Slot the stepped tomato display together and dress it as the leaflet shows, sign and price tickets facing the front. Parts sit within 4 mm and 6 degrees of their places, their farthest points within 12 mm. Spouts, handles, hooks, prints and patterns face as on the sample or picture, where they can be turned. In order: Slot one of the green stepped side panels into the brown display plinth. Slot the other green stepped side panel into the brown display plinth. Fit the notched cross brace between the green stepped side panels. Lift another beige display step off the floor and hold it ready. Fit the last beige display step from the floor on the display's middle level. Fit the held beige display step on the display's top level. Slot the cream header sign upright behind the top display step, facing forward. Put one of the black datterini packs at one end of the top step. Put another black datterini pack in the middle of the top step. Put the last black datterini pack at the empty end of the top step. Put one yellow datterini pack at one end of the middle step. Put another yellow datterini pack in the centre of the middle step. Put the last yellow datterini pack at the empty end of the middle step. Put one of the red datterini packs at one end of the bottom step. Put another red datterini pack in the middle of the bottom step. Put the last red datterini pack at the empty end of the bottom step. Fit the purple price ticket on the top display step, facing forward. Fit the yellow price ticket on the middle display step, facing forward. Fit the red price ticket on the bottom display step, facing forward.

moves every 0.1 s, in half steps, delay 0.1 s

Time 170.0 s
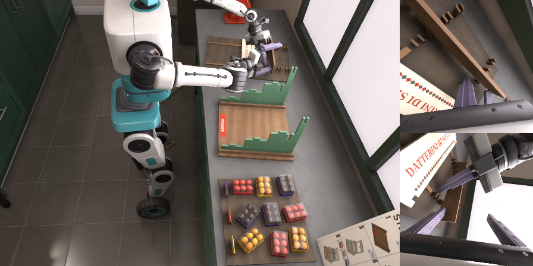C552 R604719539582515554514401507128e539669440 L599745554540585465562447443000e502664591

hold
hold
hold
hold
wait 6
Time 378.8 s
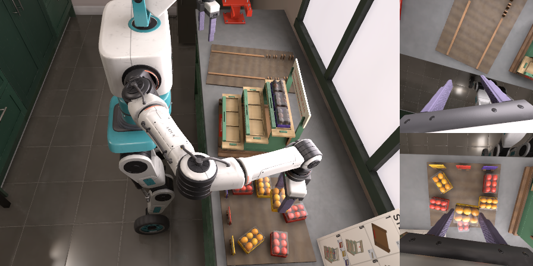C552 R574718355501600500507500600073e505641326 L517698549500600500546500411086e457647591

R457478597e508482506
R463476598
R467476600
R469478600
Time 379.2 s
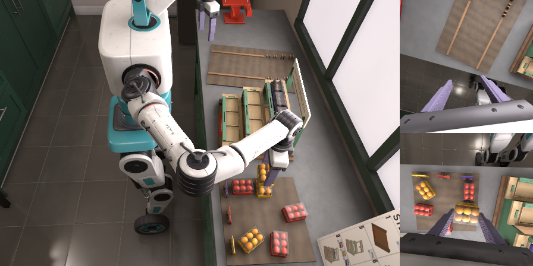C552 R565713376500600500507500600073e509637329 L517698549500600501546500411086e457646591

R473476600
R479478600
R483482602e553474551
R489488604e555472561
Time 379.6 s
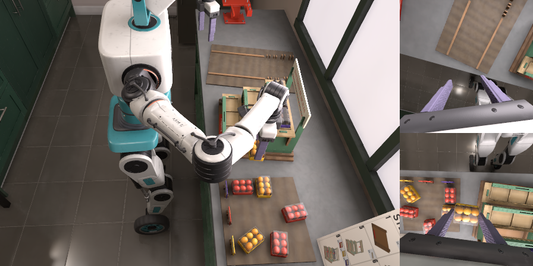C552 R560708398500600500507500600073e519633339 L517698549500600501546501411086e457646591

R493492604500498500500
R499496606
R503498606
R507500606
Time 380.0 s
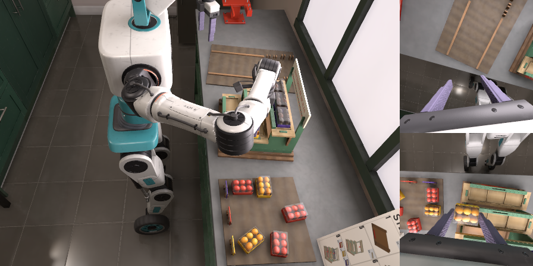C552 R559706422500600499506501600073e532629356 L517698549500600501546501411086e457646591

R513500604
R517500604
R523500602e527496596
R525502600
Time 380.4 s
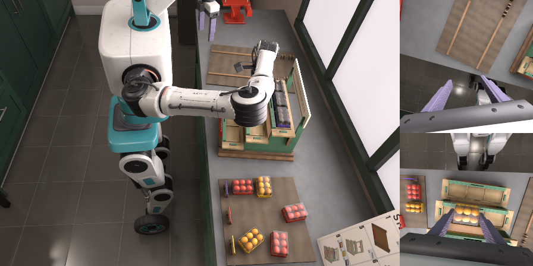C552 R562706445499600499506501600073e540628378 L517698549500600501546501411086e457646591

R527504594
R525508578
R521510558
R514510532
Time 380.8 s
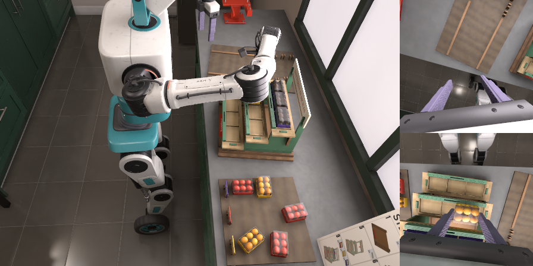C552 R567708464499600499506501600073e542631396 L517698549500600501546501411086e457646591

R508506514
R504504504
hold
hold
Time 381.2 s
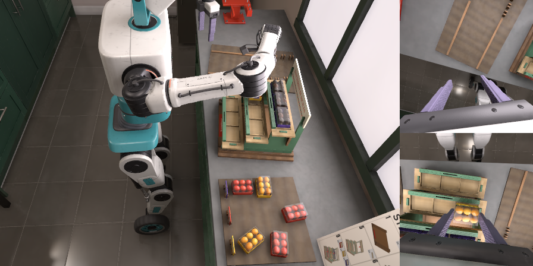C552 R569709468500600500506500600073e543632398 L517698549500600501546500411086e457646591

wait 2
R500508500
R500518500
R500524500
R500522500
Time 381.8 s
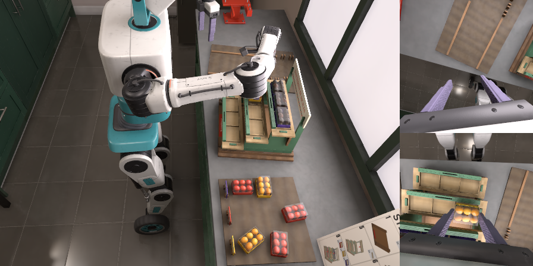C552 R569712468500600500506500600073e543634398 L517698549500600500546500411086e457646591

R500518498
R500512498
hold
R502502500
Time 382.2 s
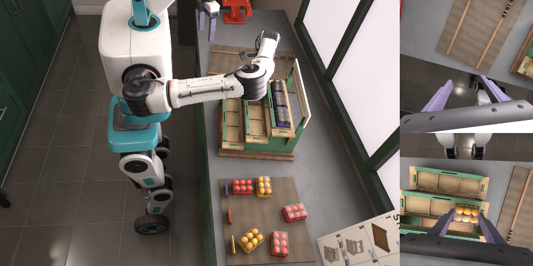C552 R569715467500600500506500600074e543635398 L517698549500600501546500411086e457646591

hold
hold
R500502500500500500510
R500502500500500500507
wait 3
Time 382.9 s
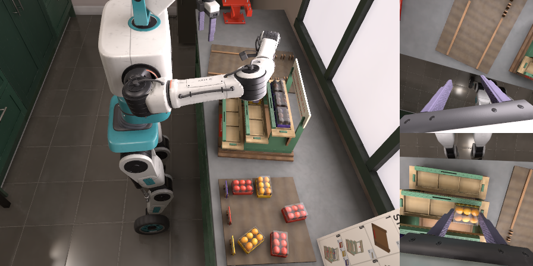C552 R569715467500600500506500600080e543635398 L517698549500600500546500411086e457646591

hold
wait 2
R500488500
R500474500
R500454496500502500500
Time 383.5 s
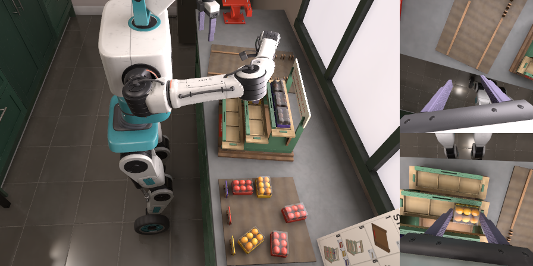C552 R569713467500600500506500600080e543634398 L517698549500600500546500411086e457646591

R500440488500508500500
R498436472500518500500
R493442450500530500500
R491458428500546500500
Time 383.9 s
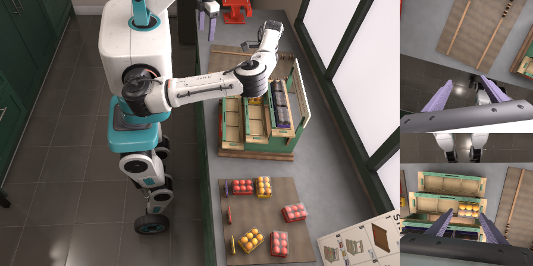C552 R569701463500600500516500599080e541626391 L517698549500600500546500411086e457646591

R491476414500556502500
R491490416500554502500
R491496426498548502500e479484436
R493498448498534502500
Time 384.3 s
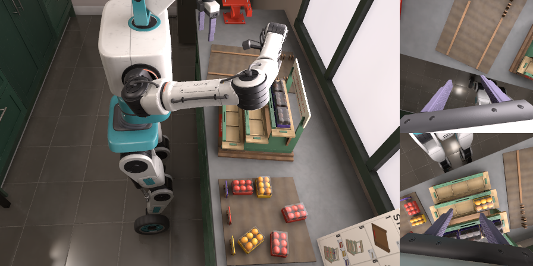C552 R567696445500600501553499585080e537622374 L517698549500600500546500411086e457646591

R496498468498520500500
R498500486498510500500
R500500496
hold
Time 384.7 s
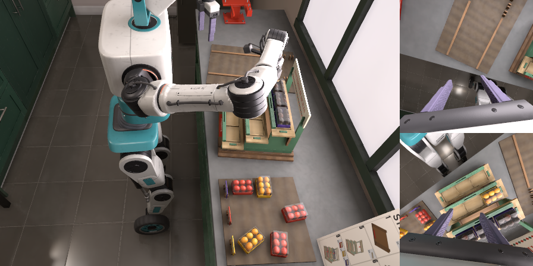C552 R566696439500600500564500576080e536622370 L517698549500600500546500411086e457646591

hold
B500500496
B500500482
B500500464
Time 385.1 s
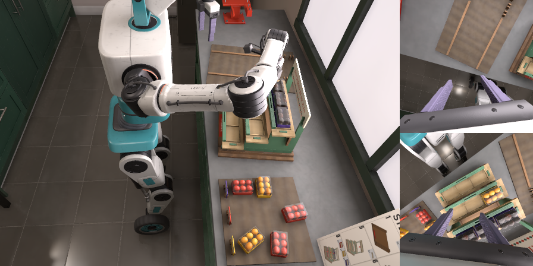C552 R566696438500600500565500576080e534622369 L518698549500600500545500411086e460646591

R500500496 L502500498 B500500450
B500500442
R500500498 L502500498 B500500442
B500500449
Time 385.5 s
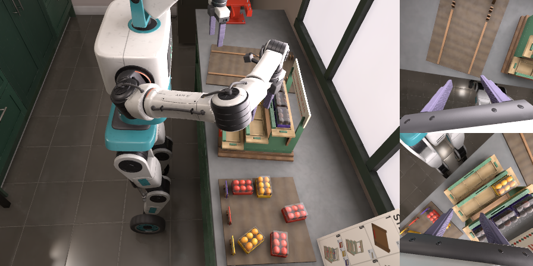C552 R562696419500600500576500565080e519622355 L533698536500600500530500405086e483646586

B500500462
R500500502 L499500502 B500500480
R501500504500500500500
L499500502
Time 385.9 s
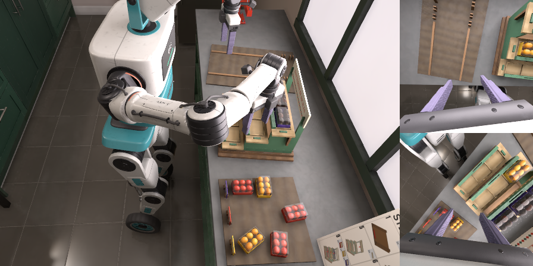C552 R558696408500600500582500557080e511622350 L540698527500600501521501402086e493646583

hold
L500500500
hold
hold
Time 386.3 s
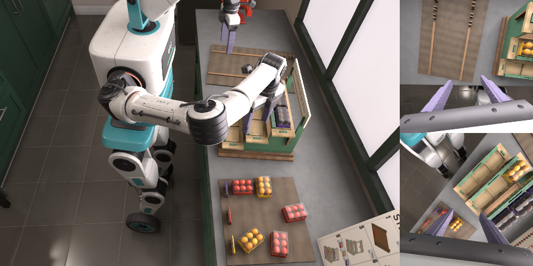C552 R558696408500600500582500557080e512622350 L540698528500600500521500402086e492646583

R499502498
R504508491500506500500
R508516477500512500497
R515530458500522500500
R522544440500530500500
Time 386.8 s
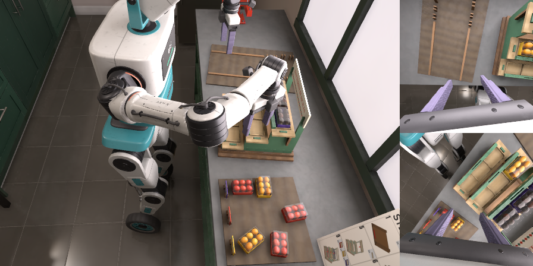C552 R560698405500600500586500552080e511624347 L540699528500600500521500402086e492646583

R525558426500536500500
R528564422500540500500
R528570422500540500500
R528570423499540498497
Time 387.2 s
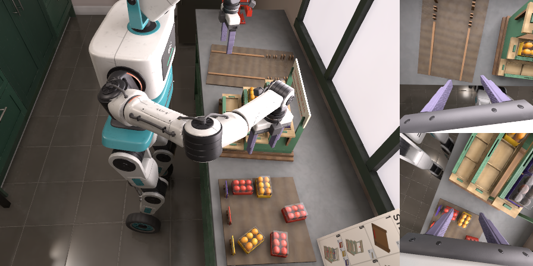C552 R566711388499600500597500525077e508631341 L540698527500600500521500402086e492646583

R524564431499536498500
R521554442498528499497
R514540461498520501500
R509522479500512500497
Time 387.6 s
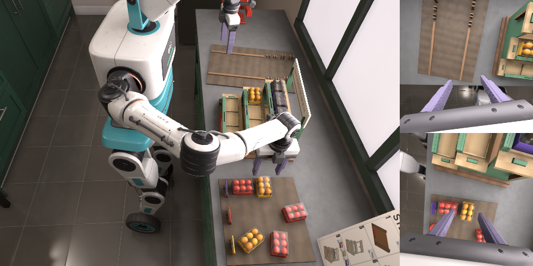C552 R570725374499600500600501501071e508638339 L540698527500600500521500402086e492646583

R504510491
R499502498499500498497
hold
R500498500500500500497
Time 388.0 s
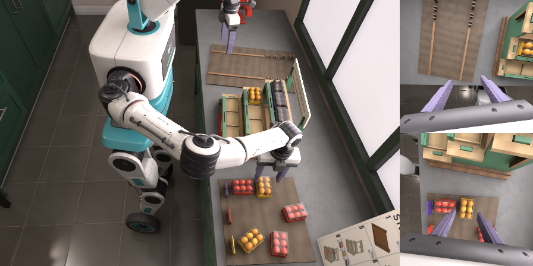C552 R571727372500600500600500497065e507638338 L540699528500600500521500402086e492646583

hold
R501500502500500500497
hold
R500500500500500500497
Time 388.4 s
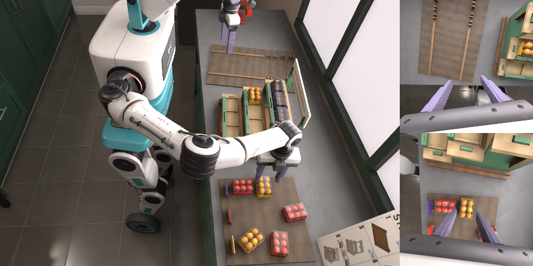C552 R571727373500600500600500497059e508638338 L540699528500600500521500402086e492646583

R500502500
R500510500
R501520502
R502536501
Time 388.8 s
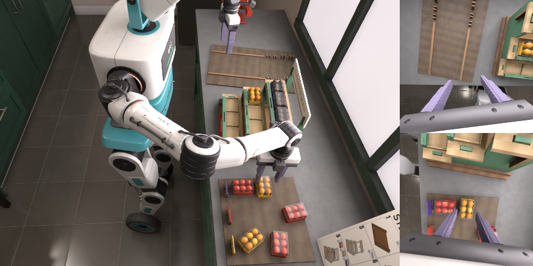C552 R571728373500600500600500497056e508639339 L540698528500600500521500402086e492646583

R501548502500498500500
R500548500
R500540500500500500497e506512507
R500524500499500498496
